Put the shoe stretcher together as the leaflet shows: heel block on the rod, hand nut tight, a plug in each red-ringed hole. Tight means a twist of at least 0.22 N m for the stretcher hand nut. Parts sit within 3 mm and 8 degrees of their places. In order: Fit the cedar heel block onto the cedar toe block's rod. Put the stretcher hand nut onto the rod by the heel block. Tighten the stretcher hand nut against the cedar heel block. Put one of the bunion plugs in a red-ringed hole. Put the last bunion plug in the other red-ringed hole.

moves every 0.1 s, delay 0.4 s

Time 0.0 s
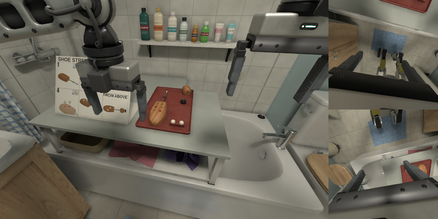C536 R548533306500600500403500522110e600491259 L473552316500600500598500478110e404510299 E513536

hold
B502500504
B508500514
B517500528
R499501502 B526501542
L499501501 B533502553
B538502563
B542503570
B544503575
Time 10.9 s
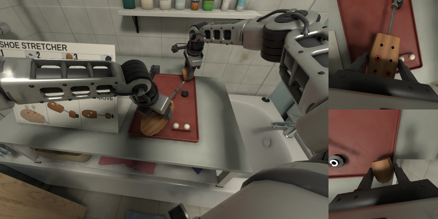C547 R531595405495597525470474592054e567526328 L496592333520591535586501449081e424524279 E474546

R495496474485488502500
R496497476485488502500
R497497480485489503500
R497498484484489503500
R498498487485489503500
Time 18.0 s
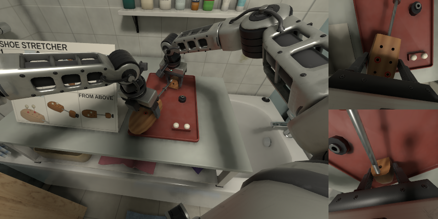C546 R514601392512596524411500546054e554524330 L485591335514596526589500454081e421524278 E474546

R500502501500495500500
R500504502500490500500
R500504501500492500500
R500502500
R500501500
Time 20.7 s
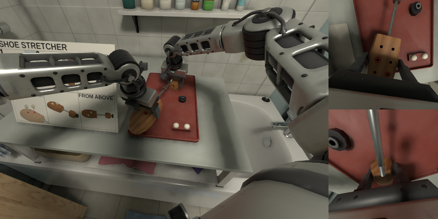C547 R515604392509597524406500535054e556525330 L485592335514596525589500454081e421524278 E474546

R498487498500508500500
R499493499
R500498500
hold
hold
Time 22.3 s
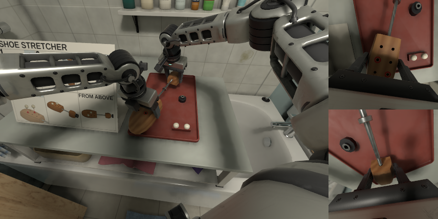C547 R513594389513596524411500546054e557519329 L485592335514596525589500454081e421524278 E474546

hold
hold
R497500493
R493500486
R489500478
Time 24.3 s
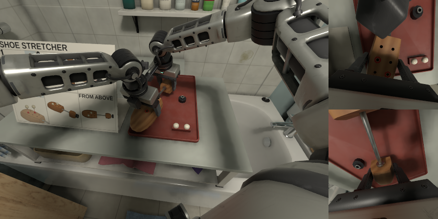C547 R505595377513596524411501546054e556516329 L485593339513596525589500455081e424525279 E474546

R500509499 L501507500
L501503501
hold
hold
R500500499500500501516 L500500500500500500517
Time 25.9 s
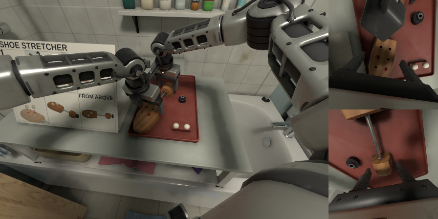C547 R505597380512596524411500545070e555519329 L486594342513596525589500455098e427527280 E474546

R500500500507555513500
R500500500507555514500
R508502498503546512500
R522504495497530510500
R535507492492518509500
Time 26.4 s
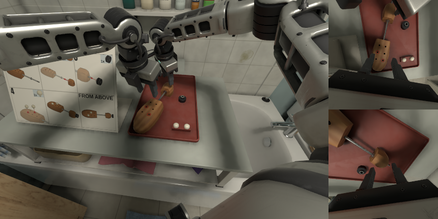C547 R505587380513596524464482591047e556513328 L487573340513596526589500455047e426517278 E474546

R542508491490514508500
R537511491489513507500
R525517492489513506500e518509496
R514516495492510504500
R506509498496505502500
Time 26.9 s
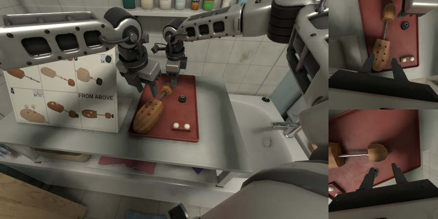C547 R516589377507599514528485595047e564515327 L487574341513596525589500455047e426517278 E474546

hold
hold
R496498491500505500500 L494498492
R492497482500511500500 L490495486
R490498477500513499500 L491495489
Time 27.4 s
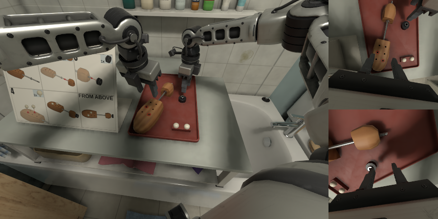C547 R525595375500600500544500590047e574519325 L487574341513596525589500455047e426517278 E474546

R491502479500512499500
R495503487500508500500
hold
hold
hold
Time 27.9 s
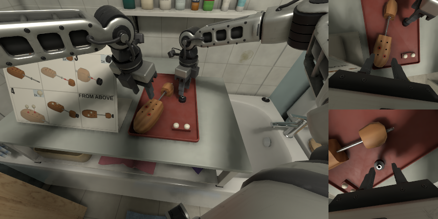C546 R522595367501600500557500582047e575517325 L484572337513596526589500455047e422515277 E474546

R500509500500501500500
R499517500500502500500
R500519500500502500500e498512503
R500514500e500512502
R500508500
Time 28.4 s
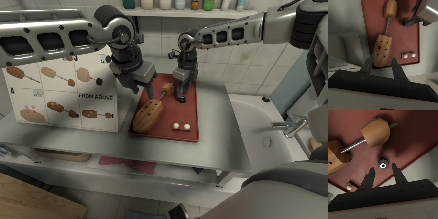C547 R521595365500600500561500579047e576517324 L484572337513596525589500455047e421515276 E474546

R500503500
R500501500
R500500500500500500460
R500500500500500500460
R500500500500500500460
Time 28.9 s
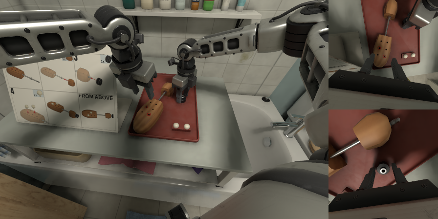C547 R521603365500600500563500578047e575521325 L484572337513596525589500455047e421516276 E474546

R500500500500500500490
R500500500500500500490
R500500500500500500490
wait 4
R500487500 L502500500504501494500
R500473500500500501500 L504499500508501487500e476505490
R497466497497502505500 L503497500510501484500e472509488
R496468494493504509500 L504497500511502484500
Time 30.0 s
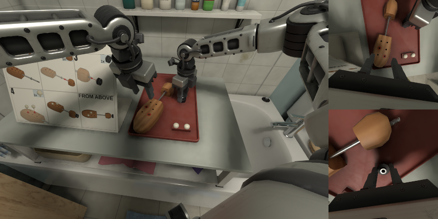C547 R521603365500600500563500578033e575522325 L484572337513596525589500455047e421515276 E474546

R494473491490505512500 L505497499511502484500
R492477488489506514500 L504497498510502484500
R490480486489506515500 L504496498510502484500
R490481485488506515500 L504496499510502484500
R489481483487506515500 L504496498510502484500
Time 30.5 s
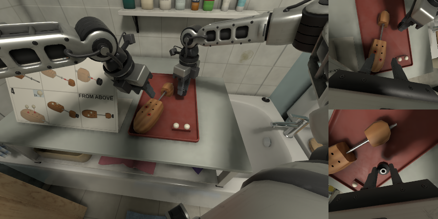C547 R520591364493600496565508576033e579518323 L485572337533587538587488452047e411519272 E474546

R489482482487506515500 L503496497510502484500
R488482482487505514500 L503495497510502484500
R488482482487505514500 L503495497510502484500
R488483481487505514500 L503495496510503484500
R488484481486504514500 L503494494510503484500
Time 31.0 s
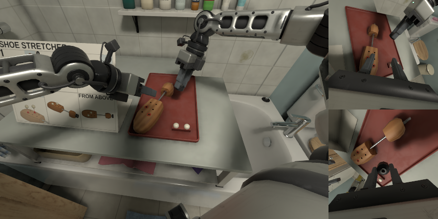C547 R515579356466591478566540564033e586520320 L488570336557565550579473445047e399530264 E474546

R487484481486504513500 L503494494510502484500e493516488
R486485481486504513500 L503494494510502484500e495503493
R486485481485504513500 L503494494510502484500
R486486482485503513500 L503493494510502484500
R486489484485503513500 L503493495510503484500
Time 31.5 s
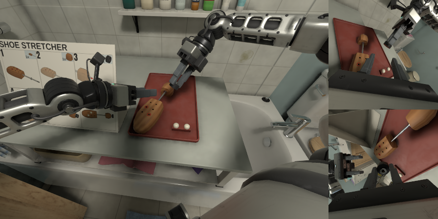C547 R510571348444574464558567547033e592524317 L489567334573539556568463437047e393543257 E474546

R486491485485503513500 L505492496510503484500
R488493488485502513500e499508501 L507493499509503485500
R490495491486502512500 L509495502508502488500
R491498494490501508500 L511495506505501493500
R491500494494500504500 L512496507
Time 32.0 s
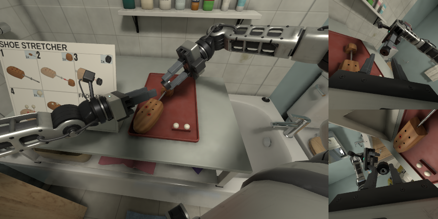C547 R502563338426547452542588522033e595528315 L491564331582506557554457428047e392542255 E474546

R494500496498500502500 L508497505500500499500
L503500502
hold
hold
L500500500500500500460
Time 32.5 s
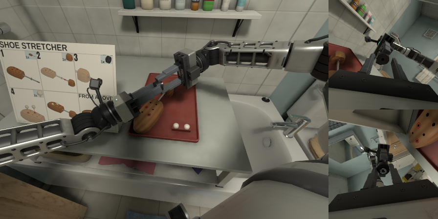C547 R496561332418520446524597499033e593532316 L496561332583482553542457420047e397548259 E474546

L500500500500500500460
L500500500500500500460
L500500500500500500490
L500500500500500500490
L500500500500500500490
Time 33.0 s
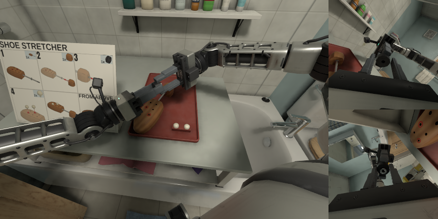C547 R495561332418519446523597499033e594533316 L497561333583481553542457420045e398548260 E474546

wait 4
R500500500500500500514
hold
hold
hold
R504500503500500499500 L496501497499500502500
R512498508500500497500 L490502493497500504500e489488493
R515499512500501492500 L486499489495500508500
R512503513500502486500 L488490485493500512500
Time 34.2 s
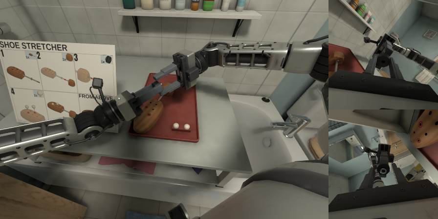C547 R495561332418519446523597499047e594533316 L497561333583481553542457420033e398548260 E474546

R505508512500503482500 L493481483491500514500
R498513511501504481500 L501476484490500515500e486492486
R494515510501505481540 L505474486490501515500e494508490
R493516509501505480540 L505473487490500515500e499498499
R492516508501506480528 L504473488491500515500e500475505
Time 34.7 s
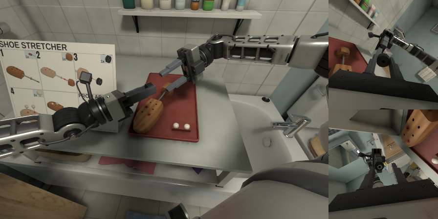C547 R501561337420531448537593498047e594530315 L491558327584498555548456424033e392541255 E474546

R492515508502506481500e486485507 L505472489491500515500
R492515507502507482500e485484507 L504476489490500515500
R492514507503507482500 L502482490490500515500
R492515506503508482500 L500489493492500511500
R492515506504508482500 L500495497
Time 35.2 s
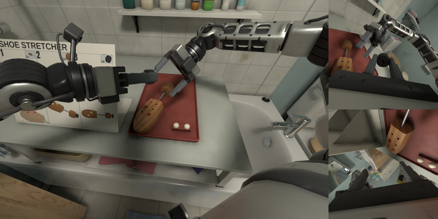C547 R497569342432558456567574494090e589525319 L493544320580530552560458432033e388535252 E474546

R492515505504508482500 L500499499499500501500
R492515505504509483500
R493515505504510483500
R494516505505510483500
R495515505506510484500e477491504
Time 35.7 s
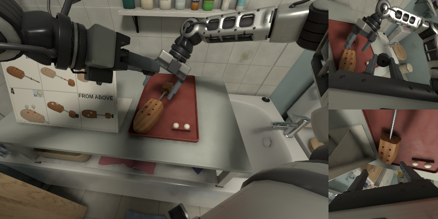C547 R494576345448578466585551488090e580517323 L494537317573550547567462437033e392519255 E474546

R496515505506510484500e476494504
R497513504507510484500e477497504
R499512504508511485500e478497503
R501511503508511485500e480499502
R502509502508511486500e478499502
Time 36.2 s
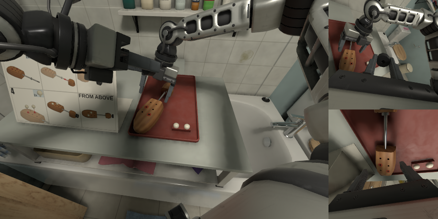C547 R490585348472594482594522473090e567510326 L494537317573550547567462437033e392519256 E474546

R501506502506508489500e482496500
R501503501503504495500
hold
hold
hold
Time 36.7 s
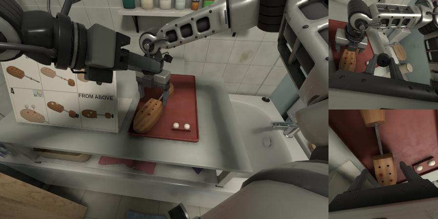C547 R490591349497600498590502457090e555509327 L494537317573550547567462437033e392519255 E474546

R500515500e501514504
R500529500e499522506
R501532500e497520505
R500524499e496513503
R500514499e497509502
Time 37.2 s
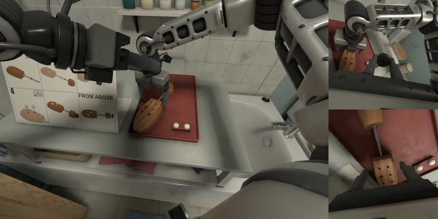C547 R490592350500600500589500455090e553508327 L494537317573550547567462437033e392519256 E474546

R500506500
hold
hold
R500500500500500500460
R500500500500500500460
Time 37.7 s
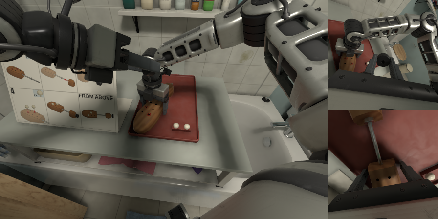C547 R490604350500600500589500455090e552517329 L494537317573550547567462437033e392519255 E474546

R500500500500500500460
R500500500500500500490
R500500500500500500490
R500500500500500500490
hold
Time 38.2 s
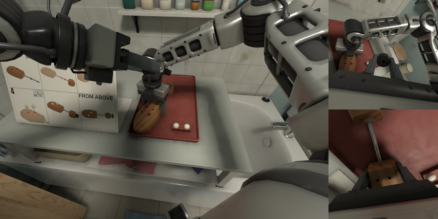C547 R490605350500600500589500455073e552517329 L494537317573550547567462437033e392519255 E474546

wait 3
R500479500
R500461500
R499466500
R500487499
hold
hold
R500498500
hold
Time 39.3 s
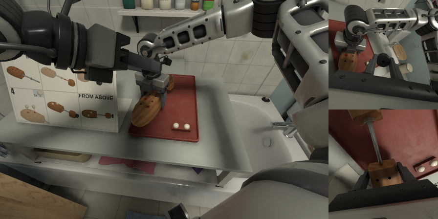C547 R490594350500600500589500455073e554512328 L494537317573550547567462437033e392519256 E474546

hold
hold
R500497501502493499500 L500500500484488490500
R501494501503485499500 L500500500467477479500
R502492500503482499500 L500500499460473474500
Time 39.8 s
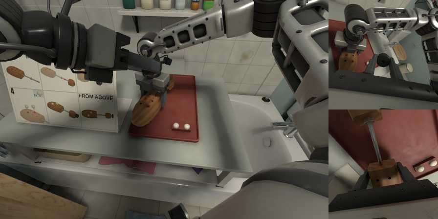C547 R490593349500600500589500455073e554512328 L494537317573550547567462437033e392519255 E474546

R503492500503482499500 L500500499460472473500
R504491501504482499500 L500500500460472473500e500497499
R506490500504481499500 L500500500460472473500
R509490499504481500500 L500500500459472474500
R511490499503482500500 L500500500459472474500
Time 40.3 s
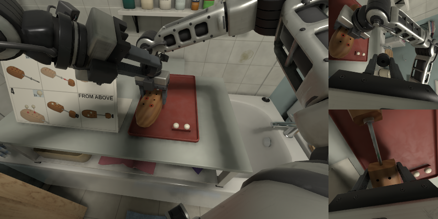C547 R491591350501600504597500474073e555511328 L494537316572551547563424485033e392519256 E474546

R512490499503482500500 L501500500460472473500e501494499
R512491499503482500500 L500500500460472473500
R513491499503482501500e519495494 L500499499460472473500
R513492499503482501500 L500500500459472474500
R513492498504482501500 L500500500459472474500
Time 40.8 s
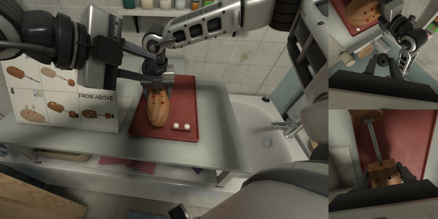C547 R495587350499599511600500509073e561509326 L494537317573551546509426567033e392518255 E474546

R513493498504482501500 L500500500459472473500
R514492498503481502500 L500499499460472473500
R514493498502481502500 L500500499460472474500e500493498
R513493498503482502500 L500500500460472474500
R513493498503482502500 L500500500459472474500
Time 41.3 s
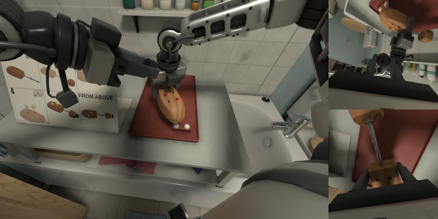C547 R502583349493598517591500542073e571507323 L494537317573550546446500584033e392516255 E474546

R513493498502482502500 L500500500459472473500
R514494498502482503500 L500500500459472474500e501492498
R514494497502482503500 L500500500459472474500
R514493497502481503500 L500499500460471474500
R513493497502481503500 L500500500460471473500
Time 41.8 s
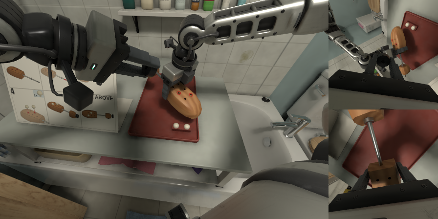C547 R508580348484597518574500568073e585510318 L494537316573550547434569530033e392514254 E474546

R513494497502482503500 L500500499459472473500
R514494497501482503500 L500500499459472473500
R514494497501481503500 L500500500462474476500e502490498
R514494497501481504500 L501500500476484484500
R513493496500482504500 L500500500491494494500
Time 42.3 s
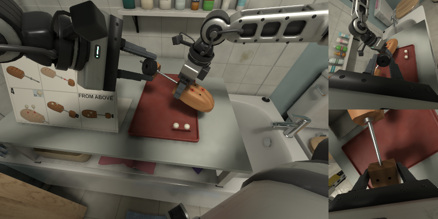C547 R516576347472595514543500590073e597515311 L494537317572550548488577438033e392510253 E474546

R513494496500482503500
R513494496500481503500
R512494496500481503500 L500499500500500500500
R510494496500481504500
R508494497500481504500
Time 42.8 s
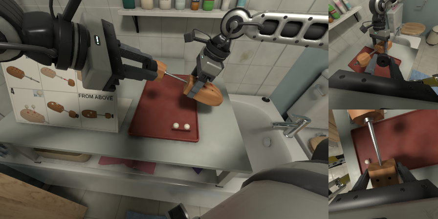C547 R523573345463593505514500599073e605521305 L494537317573550547528541413033e393507252 E474546

R507495497499482503500e499498501
R506497497498482503500e497495503
R505497497499481503500
R505496497499481503500
R505496497498483503500
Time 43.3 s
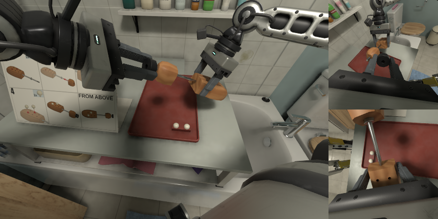C547 R529571343457590491479500598073e607523302 L494537317572550547528541413033e393507252 E474546

R503498498499489502500
hold
hold
R500499500
L501501500
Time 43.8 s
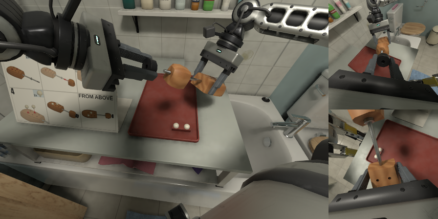C547 R532569341458587474448500585073e605522304 L494537317572550547528541413033e393507252 E474546

L507505504500499501500
L513508507500498502500
L513508508
L509506506
L505505504
L503503502
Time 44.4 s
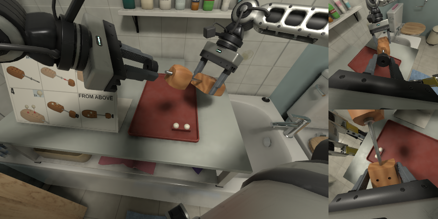C547 R532569341458587473445500583073e605522305 L495538317572551547528541413033e394507253 E474546

L503502502
L503501502
hold
hold
hold
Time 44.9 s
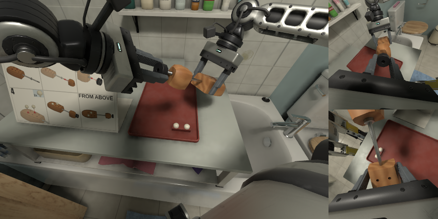C547 R532569341458587473445500583073e605522305 L499541320571552548529541414033e398505258 E474546

hold
L502501501500500500506
L504503502
L504504503e506497504
L504503503e506493502
L504502501e508483500
L502501500502502502500e511476496
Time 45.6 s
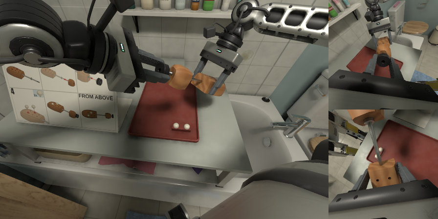C547 R532569341458587473445500583073e605522305 L501542321571552548529541414033e399505259 E474546

L500500500516512512500
L500500500531523522500e501498500
L500501500538528527500
L501501499540530528500
L501501499540530529500
